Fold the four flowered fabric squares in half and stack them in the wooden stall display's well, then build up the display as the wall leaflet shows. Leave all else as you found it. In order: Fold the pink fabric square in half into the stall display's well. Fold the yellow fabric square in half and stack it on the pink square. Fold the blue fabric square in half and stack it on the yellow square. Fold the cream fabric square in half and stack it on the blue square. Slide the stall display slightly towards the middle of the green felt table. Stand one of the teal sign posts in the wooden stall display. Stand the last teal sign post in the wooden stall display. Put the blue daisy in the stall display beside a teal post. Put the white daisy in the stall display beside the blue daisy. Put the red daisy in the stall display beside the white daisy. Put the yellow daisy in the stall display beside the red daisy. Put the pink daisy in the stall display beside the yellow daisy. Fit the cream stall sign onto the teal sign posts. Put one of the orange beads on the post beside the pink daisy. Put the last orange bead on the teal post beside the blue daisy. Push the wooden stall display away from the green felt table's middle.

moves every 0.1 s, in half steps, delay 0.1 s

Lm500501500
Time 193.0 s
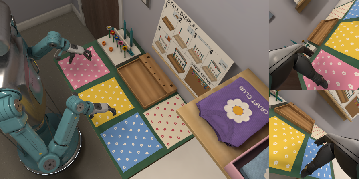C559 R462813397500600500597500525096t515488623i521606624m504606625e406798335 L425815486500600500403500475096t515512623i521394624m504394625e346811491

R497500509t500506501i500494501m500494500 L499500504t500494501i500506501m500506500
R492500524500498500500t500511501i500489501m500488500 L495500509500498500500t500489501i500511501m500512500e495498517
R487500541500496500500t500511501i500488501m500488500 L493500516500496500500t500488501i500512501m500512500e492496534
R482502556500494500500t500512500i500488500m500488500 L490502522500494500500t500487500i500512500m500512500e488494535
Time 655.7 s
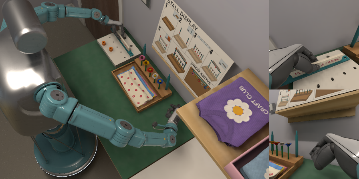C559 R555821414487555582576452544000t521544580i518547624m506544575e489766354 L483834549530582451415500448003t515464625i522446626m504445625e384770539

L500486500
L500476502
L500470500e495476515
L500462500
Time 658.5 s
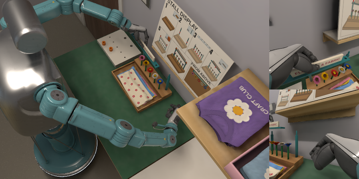C559 R555821414487556582576452544000t521544580i518547624m506544575e489766354 L518787492530582451415500448003t515464625i522446626m504445625e414745527

L528500465
L525500469
L521500472
L518500476
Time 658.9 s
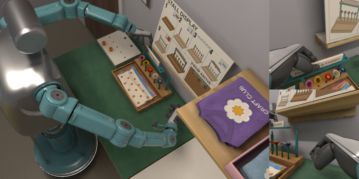C559 R555821414487556582576452544000t521544580i518547624m506544575e489766354 L524787485530582451415500448003t515464625i522446626m504445625e420746520

L515500481
L510500486
L507500493
L505500495
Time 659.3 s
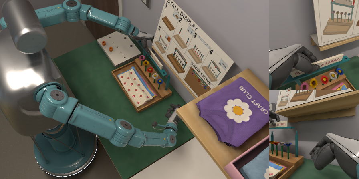C559 R555821414487556582576452544000t521544580i518547624m506544575e489766354 L528787480530582451415500448003t515464625i522446626m504445625e423746515

hold
hold
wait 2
L502500502500498500500
L505500503
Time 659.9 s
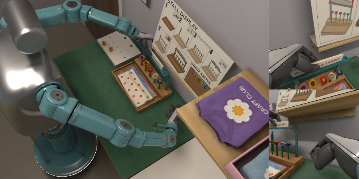C559 R555821414487555582576452544000t521544580i518547624m506544575e489766354 L528788480530582451415500448003t515464625i522446626m504445625e424746514

L509500503
L513500502498498500500
L514500501
L515502503
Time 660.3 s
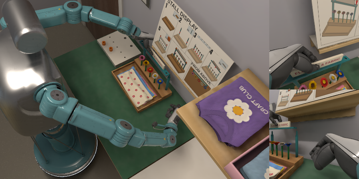C559 R555821414487556582576452544000t521544580i518547624m506544575e489766354 L530788480530582451415500447003t515464625i522446626m504445625e425746513

L515502503500498500500
L513504502
L511504502
L509504503
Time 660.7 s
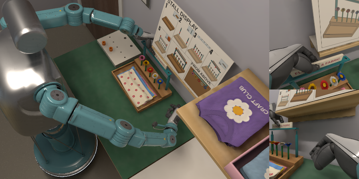C559 R555821414487556582576452544000t521544580i518547624m506544575e489766354 L533789481531582451416499446003t515464625i522446626m504445625e427747509

L507504503500498500500
L504502501
Li499511496m501506497
L502500500
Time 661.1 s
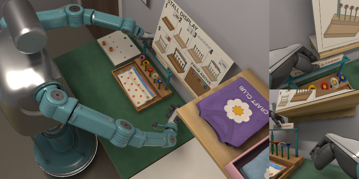C559 R555821414487556582576452544000t521544580i518547624m506544575e489766354 L535789481531582452416499445003t515464625i522446626m504445625e427747507

hold
hold
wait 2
L500502500
L500504500
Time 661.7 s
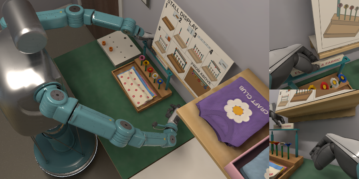C559 R555821414487555582576452544000t521544580i518547624m506544575e489766354 L535789481531582452416499445003t515464625i522446626m505445625e428747506

L500506500
L500506500
L500506500
L500506500
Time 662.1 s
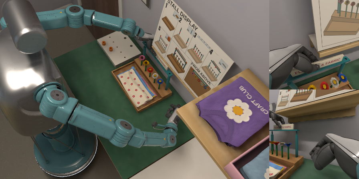C559 R555821414487556582576452544000t521544580i518547624m506544575e489766354 L535790481531582452416499445003t515464625i522446626m505445625e428748506

L500506500
L500508500
L500508500
L500508500
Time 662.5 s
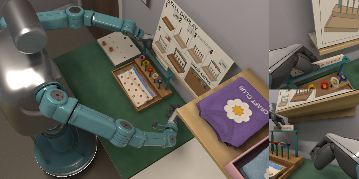C559 R555821414487555582576452544000t521544580i518547624m506544575e489766354 L535792481531582452416499445003t515464625i522446626m505445625e428748506

L500508500
L500510500
L500510500
L500510500
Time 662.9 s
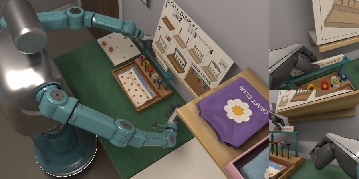C559 R555821414487556582576452544000t521544580i518547624m506544575e489766354 L535794481531582452416499445003t515464625i522446626m505445625e428749505

L500508500
L500508500
L500508500
L500506500
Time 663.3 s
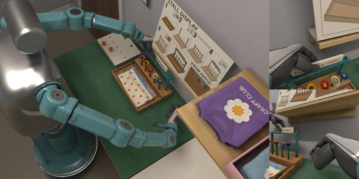C559 R555821414487555582576452544000t521544580i518547624m506544575e489766354 L535796481531582452416499445003t515464625i522446626m505445625e428750505

L500506500
L500506498
hold
L500504500
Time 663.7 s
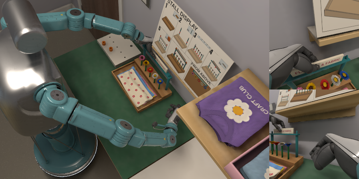C559 R555821414487555582576452544000t521544580i518547624m506544575e489766354 L535797481531582452416499445003t515464625i522446626m505445625e428751504

L500506500
L500506500
L500508500t503483493m500505497
L500500500
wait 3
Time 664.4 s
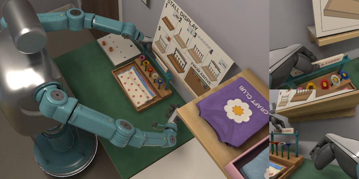C559 R555821414487555582576452544000t521544580i518547624m506544575e489766354 L535797481531582452416499445003t516463624i522446626m505445625e428751504

hold
hold
Lt501490498i499506498m500503499
Lt500499500i500501500m500501500
Lt500501500i500499500m500499500
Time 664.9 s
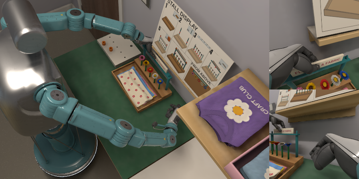C559 R555821414487555582576452544000t521544580i518547624m506544575e489766354 L535797481531582452416499445003t516464624i522446626m505445625e428751504

Lt500501500i500498500m500498500
Lt500501499m500497499
Lt500502500i500497500m500497500
Lt500508499i500490499m500492500
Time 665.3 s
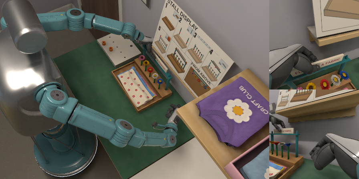C559 R555821414487555582576452544000t521544580i518547624m506544575e489766354 L535797481531582452416499445007t515466625i522444626m505443625e428751504

Lt500512500i499485499m500488500
Lt500512500i499486499m500488500
Lt500507500i499491500
Lm499496500
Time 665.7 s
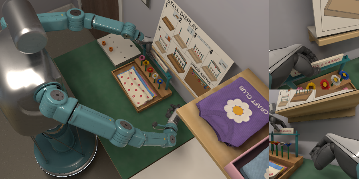C559 R555821414487555582576452544000t521544580i518547624m506544575e489766354 L535797481531582452416499445030t515476624i522431625m505431625e428751504

hold
hold
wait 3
L498498502
L497494505
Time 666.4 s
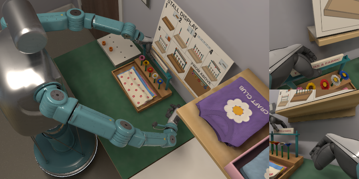C559 R555821414487555582576452544000t521544580i518547624m506544575e489766354 L535797481531582452416499445037t515479624i521427625m504427625e428751504

L495486509
L492478512
L491474518
L487468521
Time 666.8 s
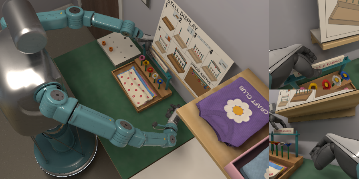C559 R555821414487555582576452544000t521544580i518547624m506544575e489766354 L534794483531582452416499445037t515479624i521427625m504427625e427750507

L481464520
L471462517
L458470518502502502500
L442484516507502505500
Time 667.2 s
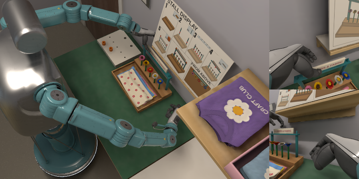C559 R555821414487555582576452544000t521544580i518547624m506544575e489766354 L529786487531582452417499445037t515479624i521427625m504427625e423747515

L427496515510502508500e456484561
L420500518512500508500
L419502527512500510500
L425508534514502510500
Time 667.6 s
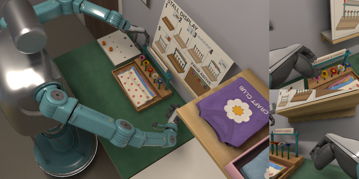C559 R555821414487555582576452544000t521544580i518547624m506544575e489766354 L513785491527587458416500445037t515479624i521427625m504427625e414745528

L430514539514502510500
L430522543514502510500
L431528547514502510500e450492537
L434532550514502510500
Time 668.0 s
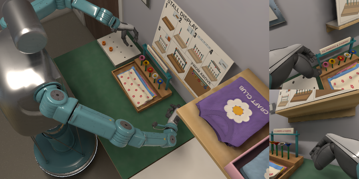C559 R555821414487555582576452544000t521544580i518547624m506544575e489766354 L500788499522591466416500446037t515479624i521427625m504427625e404744537

L436534550514502510500
L436540550514502512500
L438542552514502512500
L442540553514500510500
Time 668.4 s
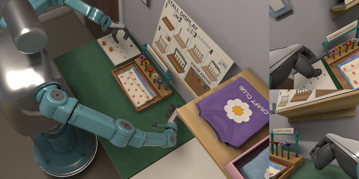C559 R555821414487555582576452544000t521544580i518547624m506544575e489766354 L486796510516596476415500447037t515479624i521427625m504427625e393744544

L442540553514500508500e453500519
L442540553512502508500
L442542553512502510500
L443546555512500510500
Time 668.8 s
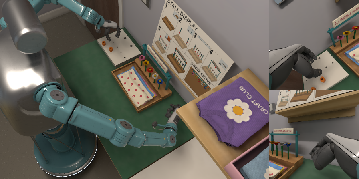C559 R555821414487555582576452544000t521544580i518547624m506544575e489766354 L472805523509599486415500448037t515479624i521427625m504427625e382744548

L447544554514500508500
L452546549511502506500
L461546542511502506500
L469546534509500506500e482504503
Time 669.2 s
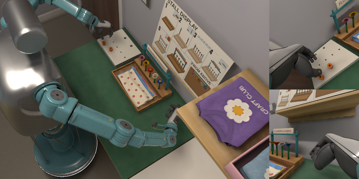C559 R555821414487555582576452544000t521544580i518547624m506544575e489766354 L462814533504600494415500448037t515479624i521427625m504427625e373747550

L478544526509500505500
L485544517505500503500
L490546512502500502500
L493546507
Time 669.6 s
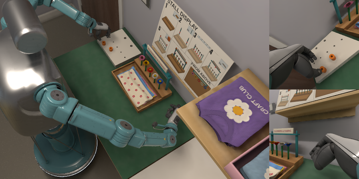C559 R555821414487556582576452544000t521544580i518547624m506544575e489766354 L456824539500600499414500448037t515479624i521427625m504427625e370749550

L497544505
L498538502
L498532500
L500524500
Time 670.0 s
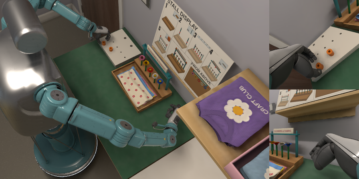C559 R555821414487556582576452544000t521544580i518547624m506544575e489766354 L455833540500600500414500448037t515479624i521427625m504427625e371754549

L500520500
L500516500
L500510500
L500504500
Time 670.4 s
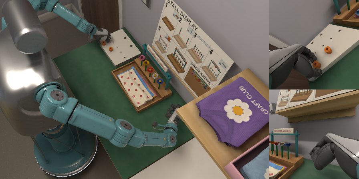C559 R555821414487556582576452544000t521544580i518547624m506544575e489766354 L455837540500600500414500448037t515479624i521427625m504427625e371756548

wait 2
Lt500498500i500502500m500502500
Lt500495500i500505500m500504500
Lm500504500
L500500498t500496500i500505500m500504500
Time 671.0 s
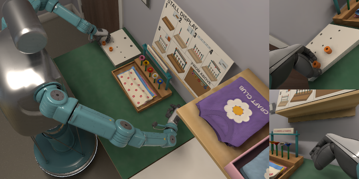C559 R555821414487555582576452544000t521544580i518547624m506544575e489766354 L455838540500600500414500448035t515478624i521428625m504428625e371756548

Lt500497500i500505500m500504500
Lt500497500i500505500m500504500
Lt500497500i500505500m500504500
Lt500497500i500505500m500504500
